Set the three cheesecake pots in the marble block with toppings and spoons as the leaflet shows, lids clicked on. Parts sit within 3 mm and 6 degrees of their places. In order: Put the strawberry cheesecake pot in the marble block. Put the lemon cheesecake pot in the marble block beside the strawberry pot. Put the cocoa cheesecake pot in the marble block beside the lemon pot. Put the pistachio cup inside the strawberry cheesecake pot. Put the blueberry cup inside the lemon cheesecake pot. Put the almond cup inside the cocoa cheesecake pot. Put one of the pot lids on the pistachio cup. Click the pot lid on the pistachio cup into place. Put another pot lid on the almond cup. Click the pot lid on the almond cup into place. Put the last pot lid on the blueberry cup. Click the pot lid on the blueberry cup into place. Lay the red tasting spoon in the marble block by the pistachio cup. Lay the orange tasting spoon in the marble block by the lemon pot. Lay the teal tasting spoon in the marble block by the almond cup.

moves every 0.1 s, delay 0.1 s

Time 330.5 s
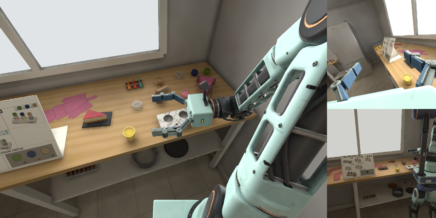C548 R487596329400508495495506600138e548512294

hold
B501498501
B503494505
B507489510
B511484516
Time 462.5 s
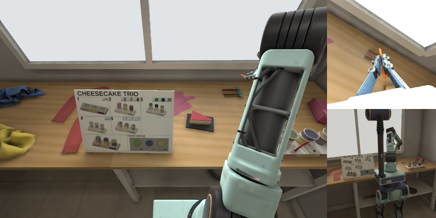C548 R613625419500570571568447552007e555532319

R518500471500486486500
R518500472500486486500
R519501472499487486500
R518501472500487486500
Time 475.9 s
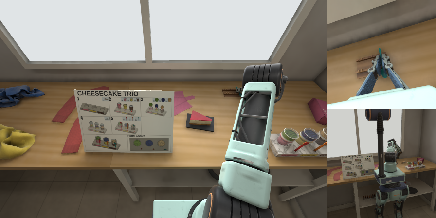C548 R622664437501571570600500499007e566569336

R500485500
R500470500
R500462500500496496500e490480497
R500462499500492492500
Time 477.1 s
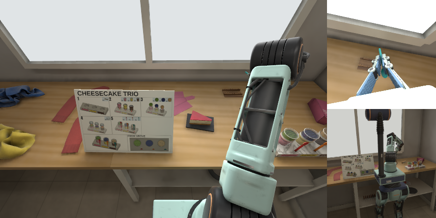C548 R625631433501571571590468531007e562548329

R518491473500486487500e507490490
R518494473500486487500
R519497473500486486500
R519498471500486486500
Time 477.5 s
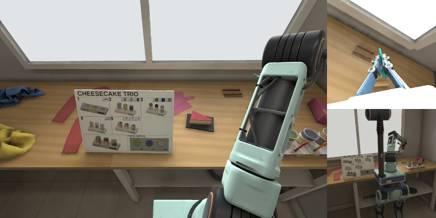C548 R633625420501570571570449550007e565543324

R519500471500486486500
R519501471500486486500
R519500472500487486500
R519500471500487487500
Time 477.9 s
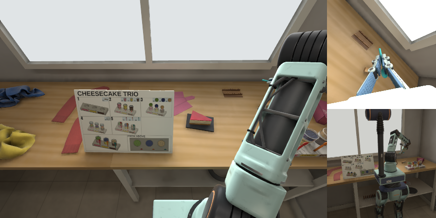C548 R641625408501570571546436562007e570540319

R519500472500486487500
R519501472499486486500
R519501472499486486500
R519500471500486486500
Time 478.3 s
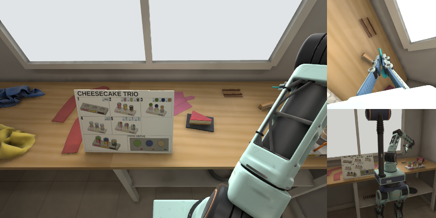C548 R649625395501570571519430569007e576539314

R519500471500487486500
R519500472500487486500e511502491
R519501472500486486500e512504491
R519501472500486487500e514504490
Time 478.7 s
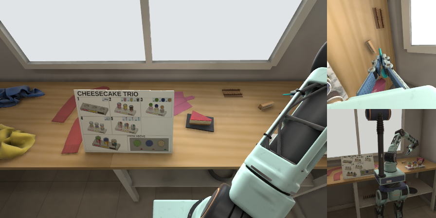C548 R658625383501570571489429570007e581539309

R519500471500486487500
R519500471500486486500
R519501472500487486500
R519501472500487486500
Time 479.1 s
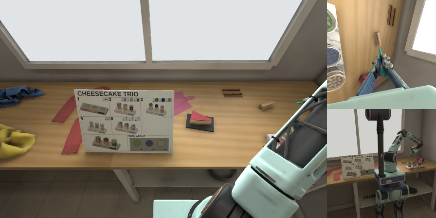C548 R666625370500570571461434565007e587541304

R519500472500486486500
R518500472500487486500
R519501472500487486500
R519501471500486486500
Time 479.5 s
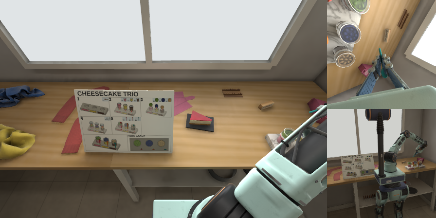C548 R673626359500570571439444556007e593543298

R519502472500486486500
R519502472500487486500
R519504471500487486500
R519506472500487487500
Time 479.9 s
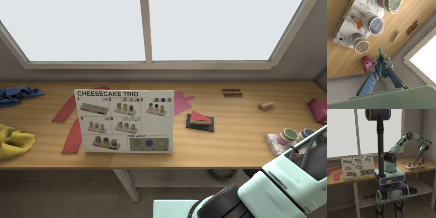C548 R682626345500570571416461539007e600547291

R518509472500486486500e516518487
R518513474501486486500
R515518477501487486500
R513522480500487486500
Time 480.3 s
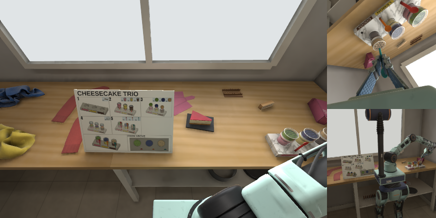C548 R690630333499570571404480519007e607554285

R509527486500488487500
R506530491500490489500
R503528496500494494500
R502523499
